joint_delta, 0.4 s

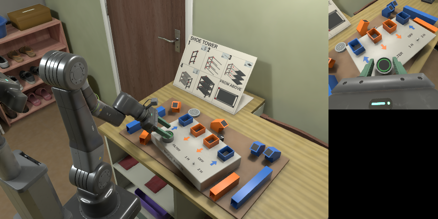R joints -7 9 133 -74 43 124, 397 -125 115, 38 -61 -69, -85 -53 1, 54. Torso joints 393. Base. Camera -361 -626 956, 65 44 -62, 53 -85 -5

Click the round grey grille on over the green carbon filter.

R509527373616528354500
